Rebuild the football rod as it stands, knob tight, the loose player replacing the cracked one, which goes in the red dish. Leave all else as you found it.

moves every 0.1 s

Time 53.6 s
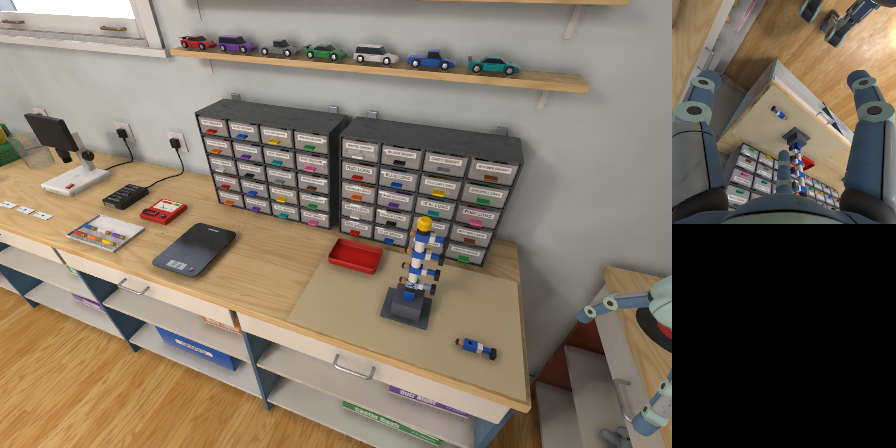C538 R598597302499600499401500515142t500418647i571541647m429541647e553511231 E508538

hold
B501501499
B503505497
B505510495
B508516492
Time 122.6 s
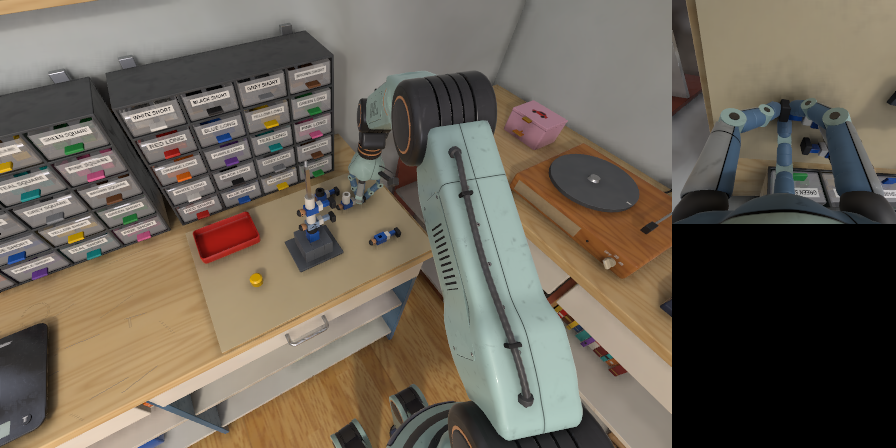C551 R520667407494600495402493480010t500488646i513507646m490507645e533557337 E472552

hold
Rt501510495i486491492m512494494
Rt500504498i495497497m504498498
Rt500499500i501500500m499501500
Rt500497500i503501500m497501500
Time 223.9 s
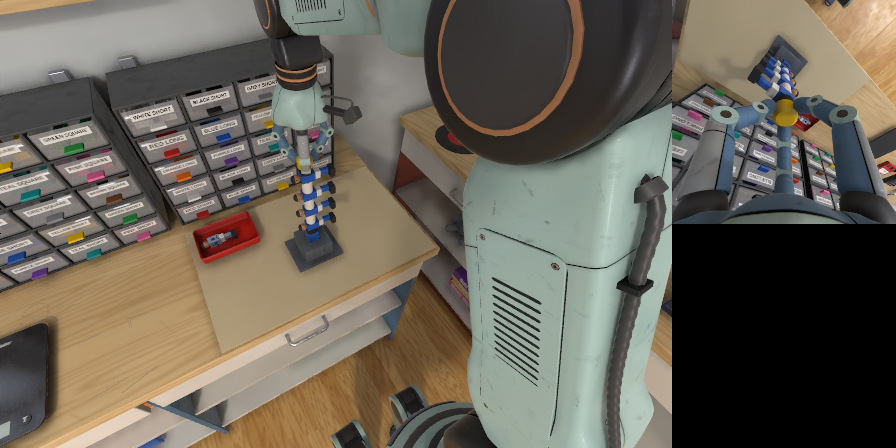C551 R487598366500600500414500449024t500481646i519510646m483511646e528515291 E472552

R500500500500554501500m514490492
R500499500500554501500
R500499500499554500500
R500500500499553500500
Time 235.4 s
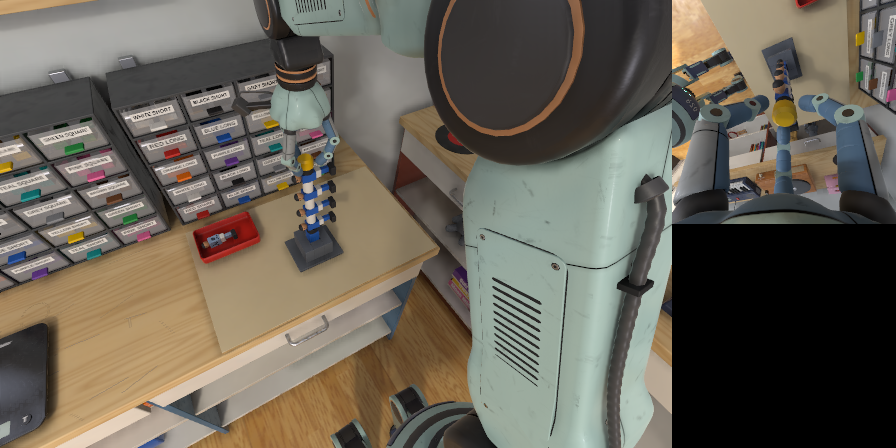C551 R487598366500600500527500596039t500472647i524514647m476513646e528515291 E472552

R500500500500447499500
R500500500500447499500
R500500500500446500500
R500500500500446500500
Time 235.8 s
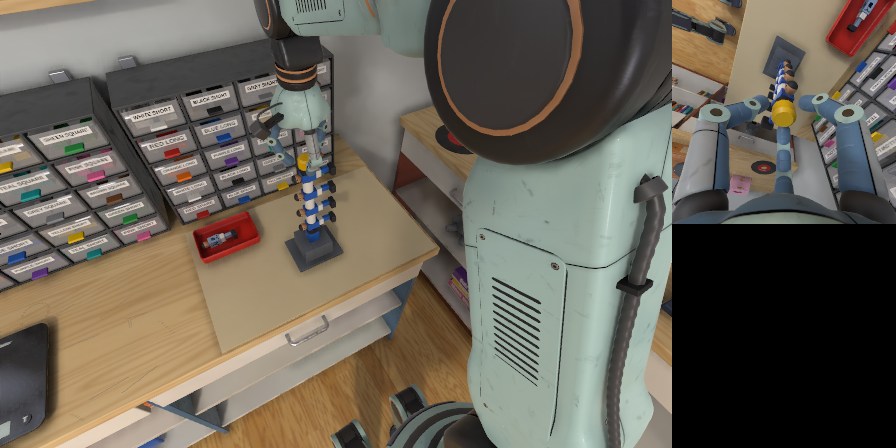C551 R487598366500600500448500586039t500472647i524514647m476513646e528515291 E472552

R500500500500446499500
R500500500501447499500
R500500500501446500500
R500500500500446500500
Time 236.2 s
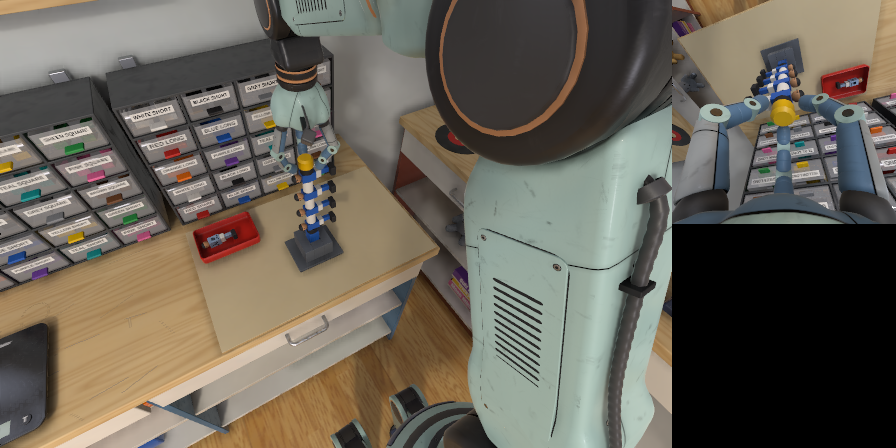C551 R487598366500600500402499520039t500472647i524514647m476513646e529515291 E472552

R500500500500446499500
R500500500500447499500
R500500500500446499500
R500500500500446499500
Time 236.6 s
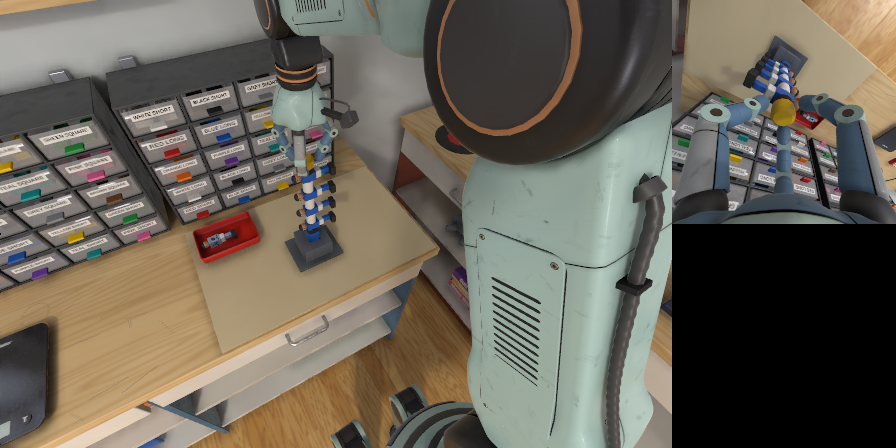C551 R487598366500600500418500443039t500472647i524514647m476513646e528515291 E472552

R500500500500446500500
R500500500500446500500
R500500500501447500500
R500500500501447500500
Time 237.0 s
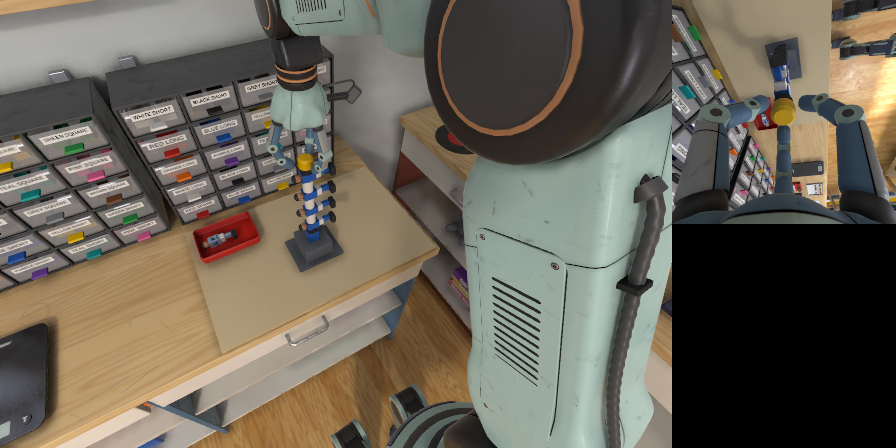C551 R487598366500600500486500401039t500472647i524514647m476513646e528515291 E472552

R500500500500456499500
R500500500500466499500
R500500500500481500500
hold
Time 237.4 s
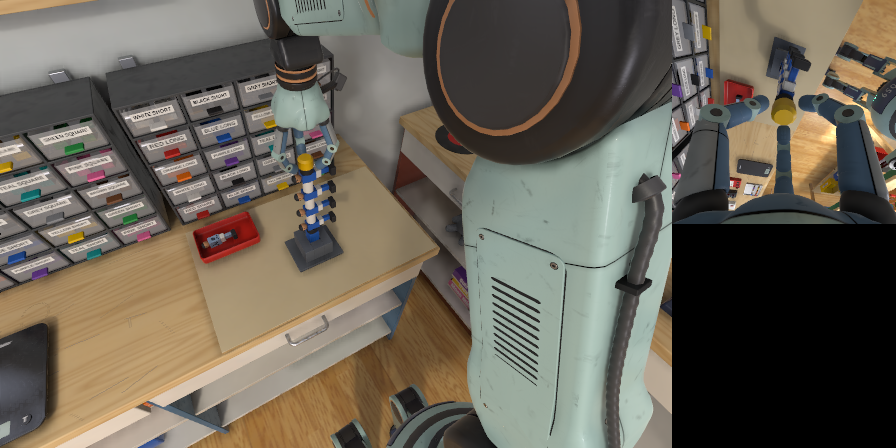C551 R487598366500600500528500404039t500472647i524514647m476513646e528515291 E472552

hold
R500500500500500500500
hold
Rt500505500i495497500m504498500
hold
R500500500500501500500t500505500i495497500m504498500
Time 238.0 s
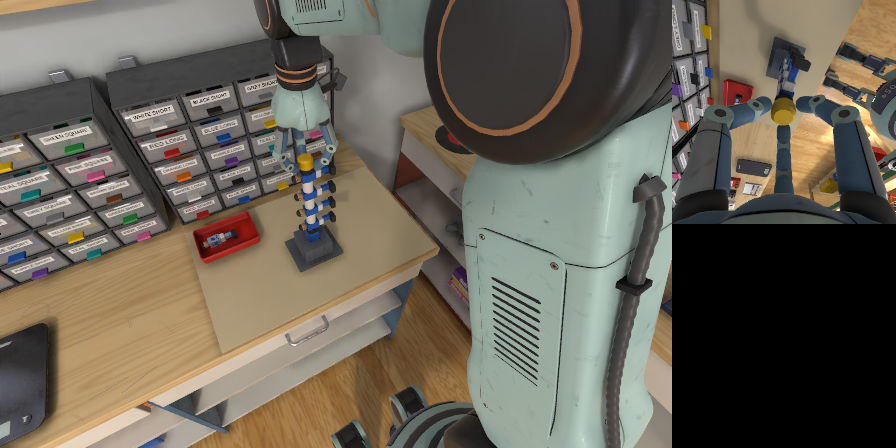C551 R487598366500600500528500404031t500476647i520512647m479512646e528515291 E472552

R500500500500502500500t500505500i495497500m504498500
R500500500500504500500t500505500i495497500m504498500
R500500500500514500500t500501499i499499499m504498500
R500500500500526500500t500502499i498499499m501500500
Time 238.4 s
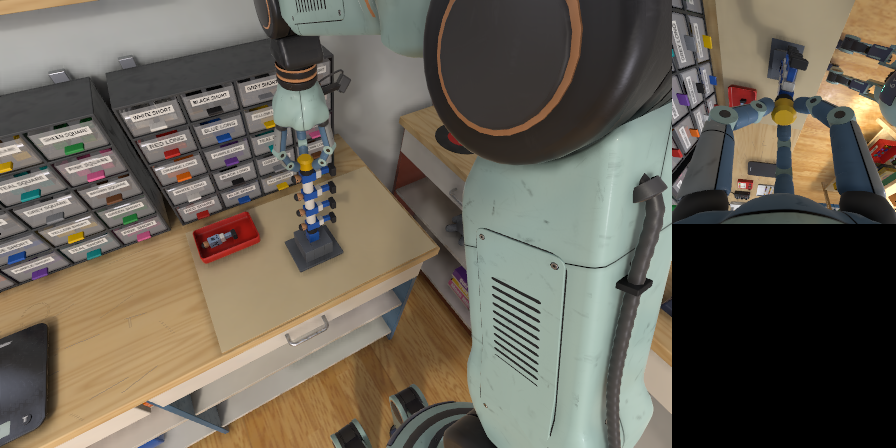C551 R487598366500600500513500401027t500478647i519510647m482511647e528515291 E472552

R500501500500538501500t500508497i489494495m508495496
R500501500500546501500t500515494i480490490m515491492
R500500500500548500500t500519491i475487485m520487487
R499500500500550500500t500516492i479488487m518488489
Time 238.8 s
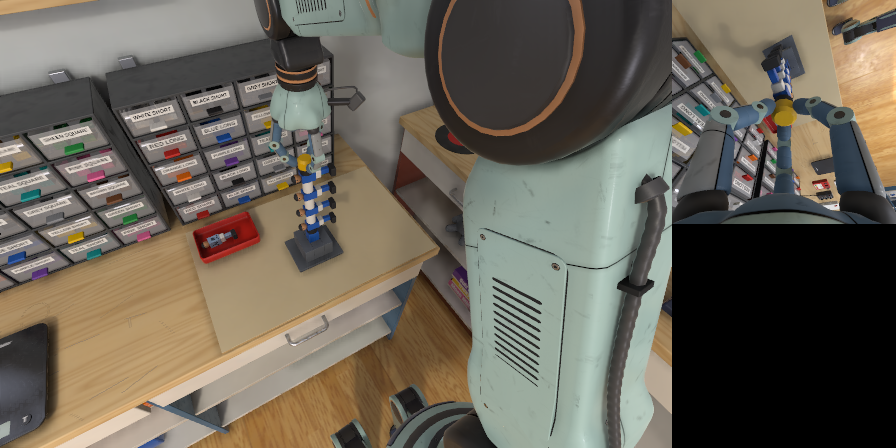C551 R487599366500600500447500415023t500480646i517510647m483510646e528515291 E472552

R499500500500550500500t500517492i477487487m520488488
R500500499499550501500i478487487
R500500500499550501500
R500500500500551500500
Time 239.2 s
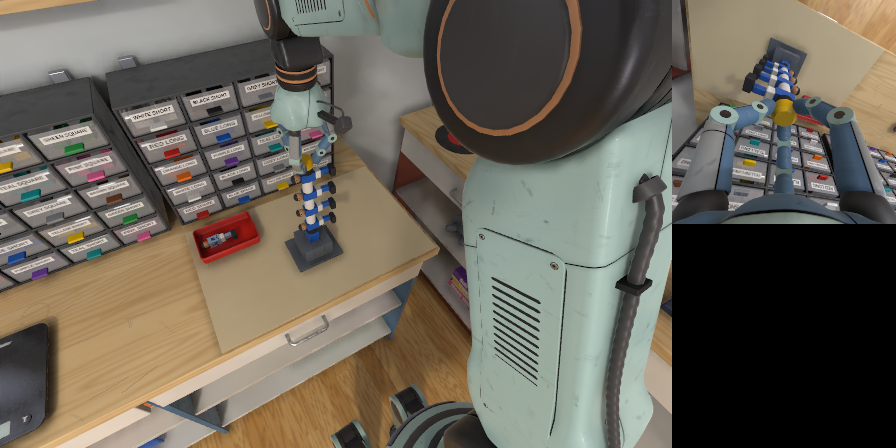C551 R487599366500600500403500476023t500481646i517510647m483510646e528515291 E472552

R500500500500549500500
R500499500500549501500
R500500500500550501500
R500500500500550501500
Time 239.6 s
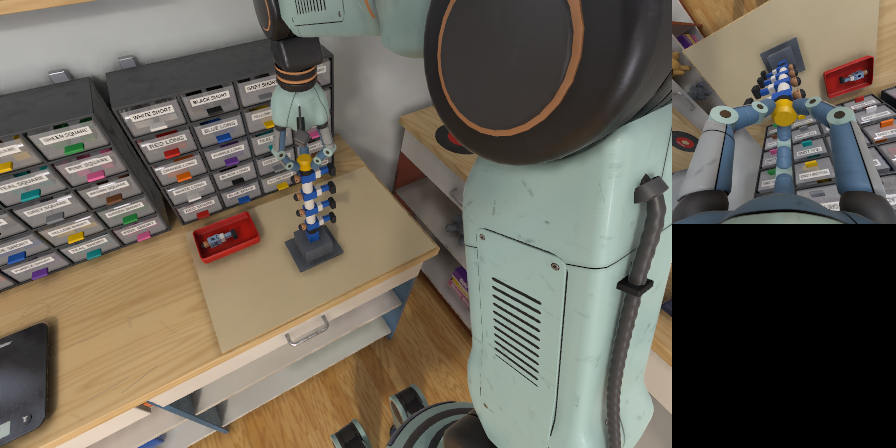C551 R487599366500600500413500549023t500481646i517510647m483510646e528515291 E472552

R500500500500550501500
R500500500500550500500
R500500500499550500500
R500500500500550501500
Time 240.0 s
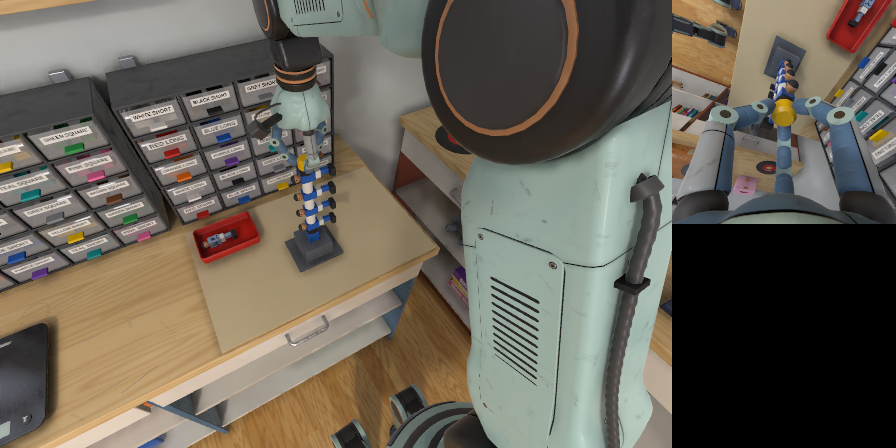C551 R487599366501600500471500596023t500481646i517510647m483510646e528516291 E472552

R500500500500549501500
R500500499500550501500t500512495i484490492m514491493
R500500500500550501500
R500500500500548500500
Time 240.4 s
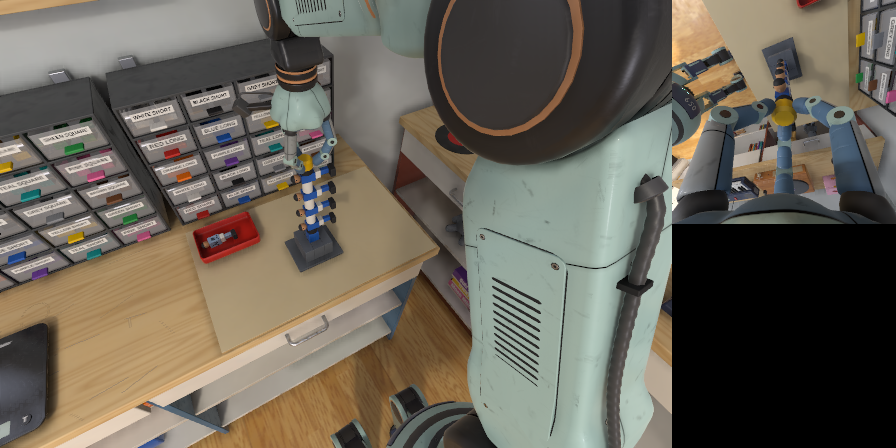C551 R487599366500600500544500590024t500480646i518509647m484511646e528515291 E472552

R499500500500541500500i483491491
R499500500500532500500
R500500500500518500500t500513494i481491490m513489492
R500500500500506500500t500515493i478491488m515487490
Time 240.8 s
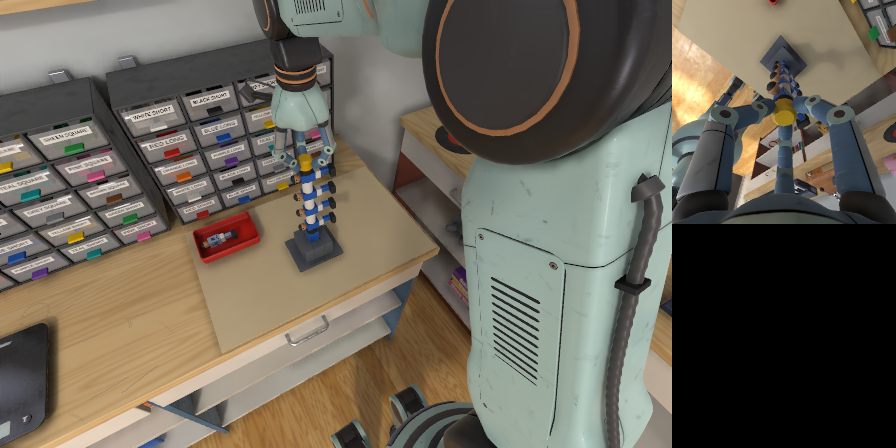C551 R487599366500600500575500566024t500480646i519509647m484511646e528515291 E472552

Rt500516492i476490487m517485489
Rt500517492i475489486m518485488
R500500500500502500500m517485488
R500500500500511500500
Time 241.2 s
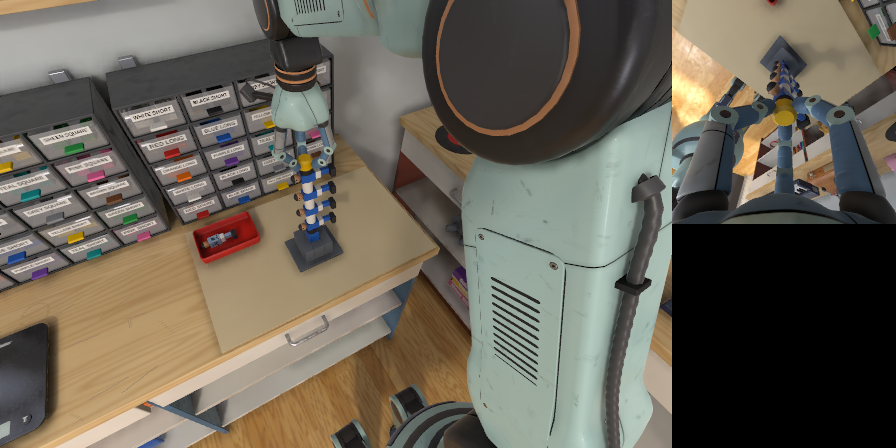C551 R487599366500600500577500564023t500481646i518509647m484511646e528515291 E472552

R500500500500522501500
R500500500500532501500
R500500500500537500500i475490486m517484489
R499500500500534500500
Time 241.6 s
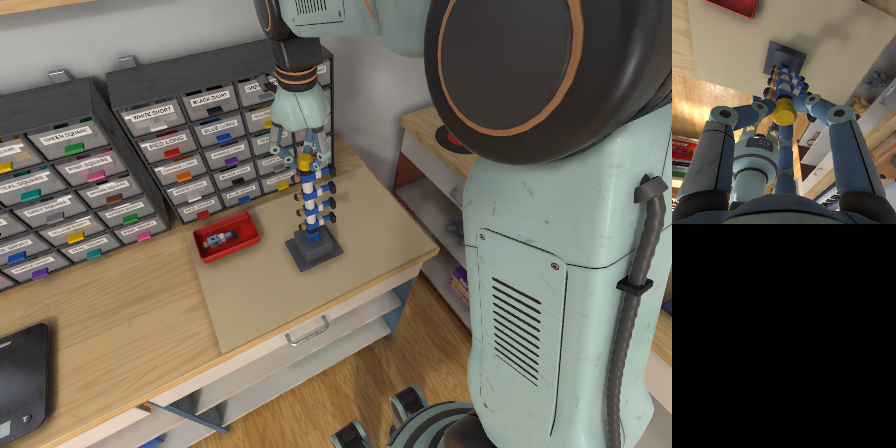C551 R487599366500600500598500522024t500480646i519507647m485512645e528515291 E472552

R499500500500528500500i473493486m515483489
R500500500500516500500m514480489
Rt501517492i472496486m514478488
hold
Rt501517492i471497486m513477488
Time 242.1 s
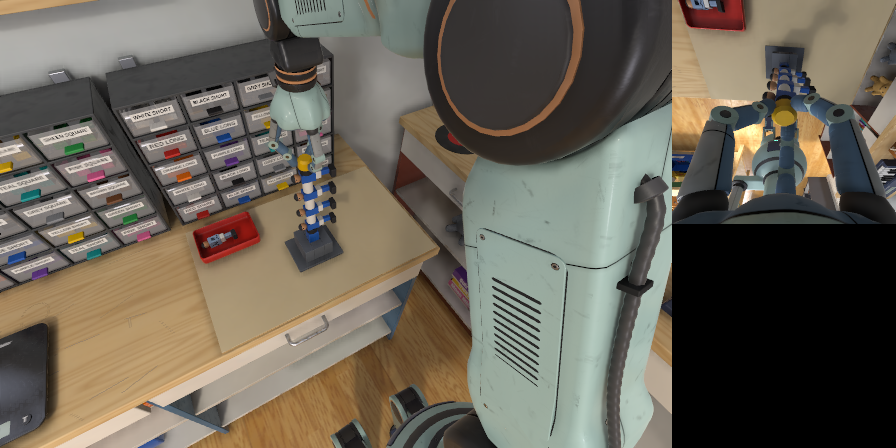C551 R487599366500600500600500503024t500481646i520506647m486514646e528515291 E472552

R500500500500502500500
R500500500500511500500t501517492i470498486m513476488
R500500500499520500500
R500500500499524500500t501517492i469499485m512476488
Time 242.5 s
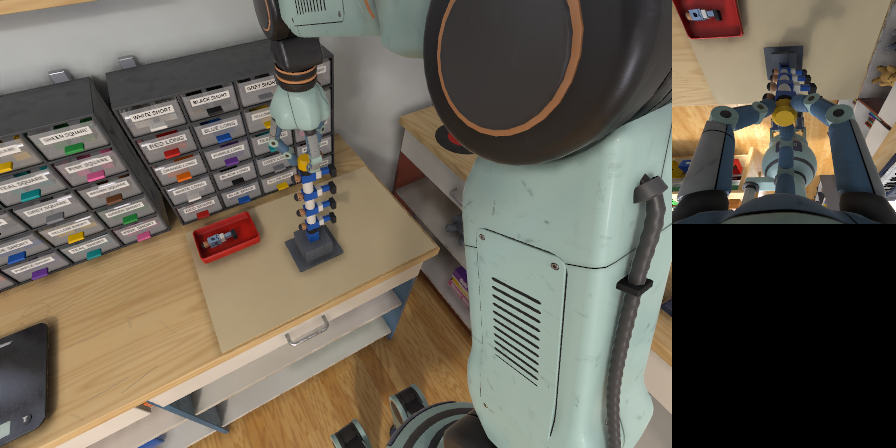C551 R487599366500600500599500488023t500481646i519506647m485513646e528515291 E472552

R500500500500523500500
R500500500500515500500t501516492i469501485m512475487
hold
hold
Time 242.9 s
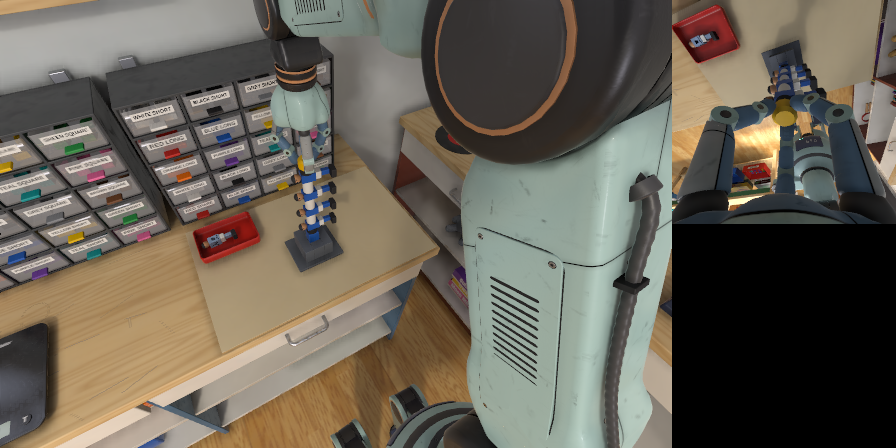C551 R487599366500600499595500468023t500481646i519505647m485513646e528516292 E472552

Rt501513494i475499489m512482490
Rt500504499i492499498m504494498
Rt500499500i501501500m499500500
Rt500497500i502502500m496501500
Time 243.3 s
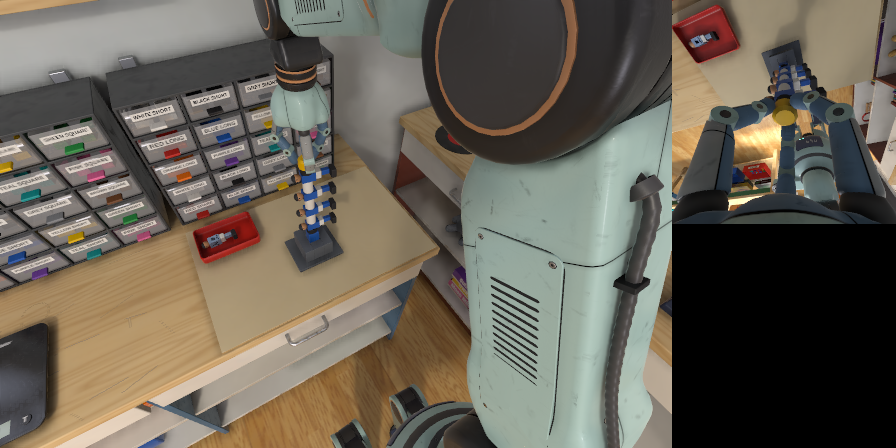C551 R487599366500600500595500467026t500479647i522504647m486515646e528516292 E472552

R500500500t500495499i503504499m494501500
Rt500490499i507509499m489502500
Rt500492500i505509500m491501501
Ri503507501
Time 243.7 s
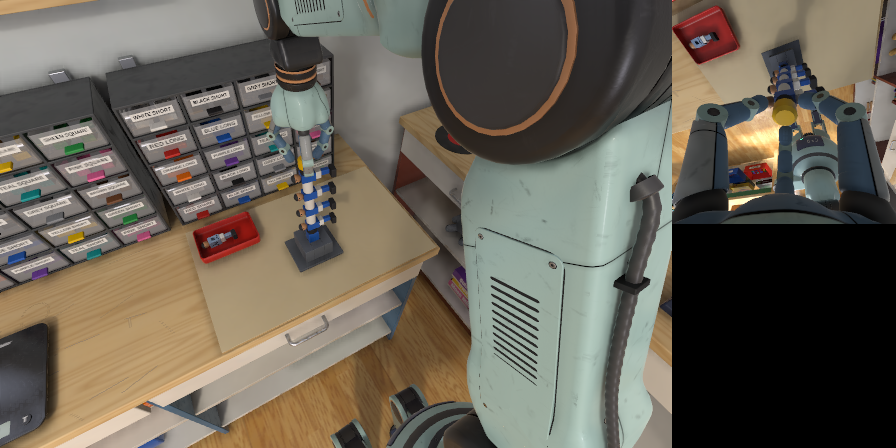C551 R487599366500600499594500467043t500470646i527513646m476516646e528516292 E472552

Ri500503500
Rm499499500
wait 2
R500496500
R500491500
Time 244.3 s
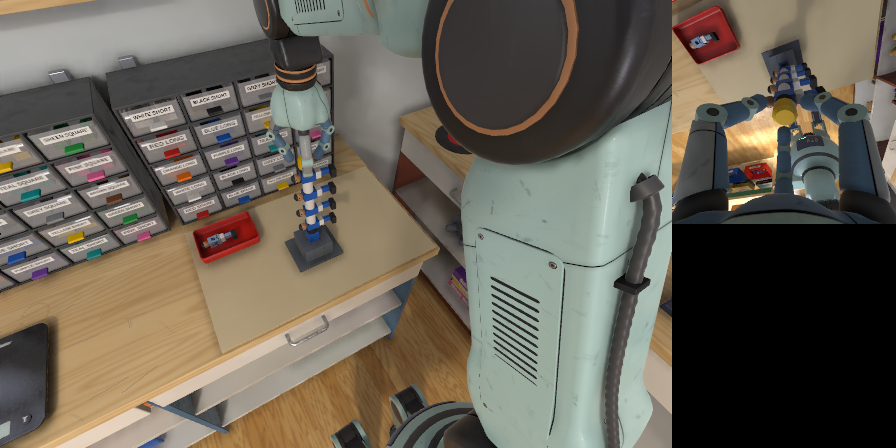C551 R487598366500600499594500467044t500470646i526515646m474515646e528515291 E472552

R500482500
R500475499
R502471497
R504469494
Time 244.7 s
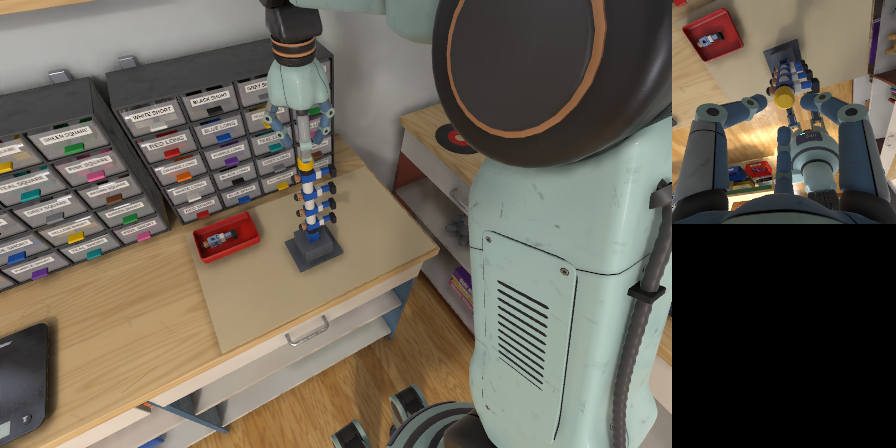C551 R487588365500600500594500467044t500470646i526515646m474515646e529514289 E472552

R506473489
R507479485
R506487487
R505492492500500500500
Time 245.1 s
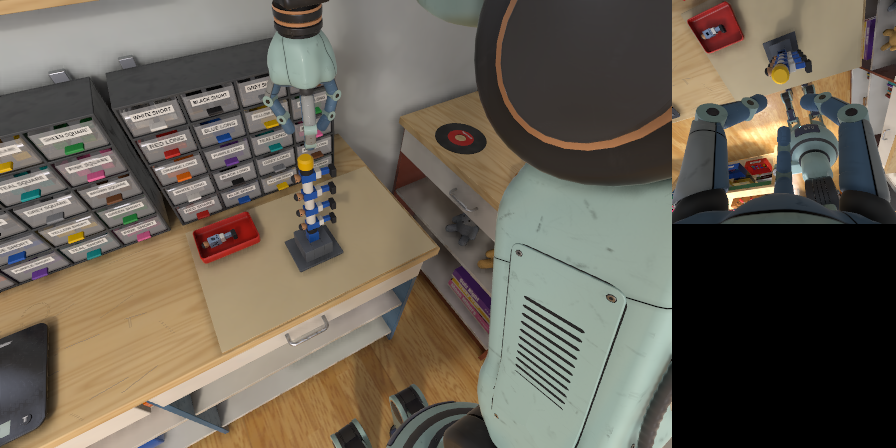C551 R490578360500600500594500467044t500470646i526515646m474515646e532512284 E472552

R502497497
hold
R500500500
hold
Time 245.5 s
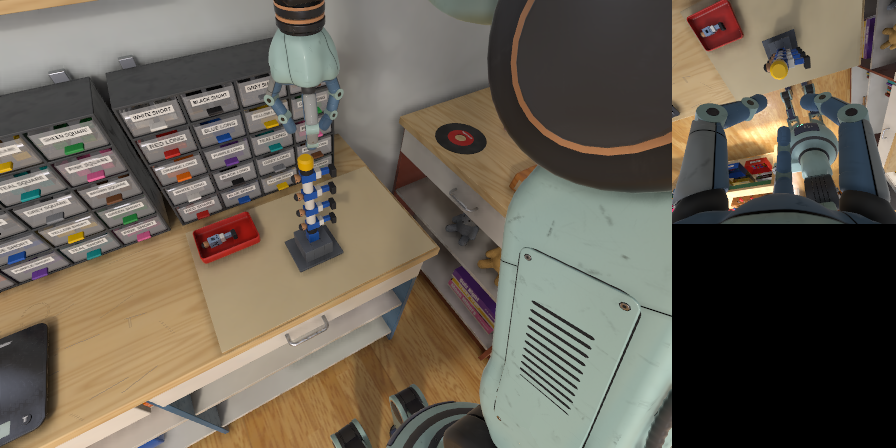C551 R490577359500600500594500467044t500470646i526515646m474515646e533511283 E472552

hold
hold
hold
hold
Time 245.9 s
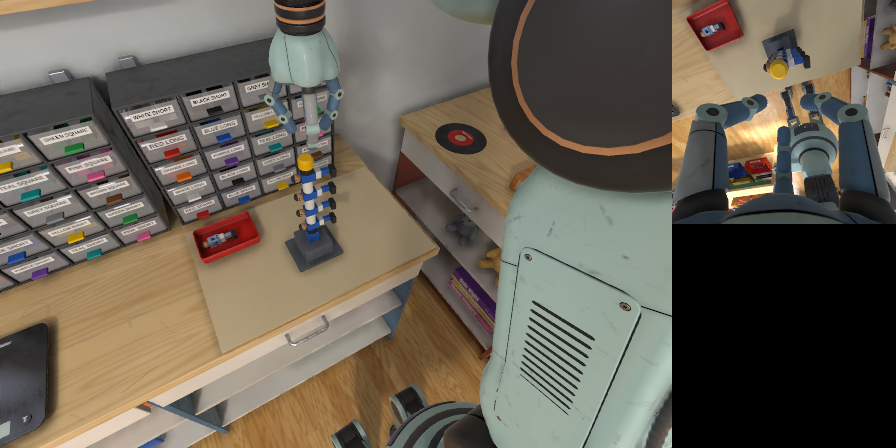C551 R491577359500600500594500467044t500470646i526515646m474515646e533511283 E472552

hold
hold
hold
hold
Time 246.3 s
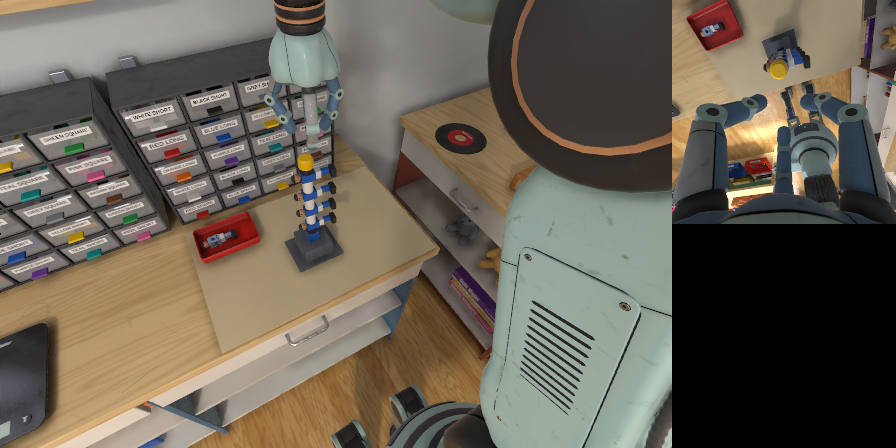C551 R491577359500600500594500467044t500470646i526515646m474515646e533511283 E472552

done
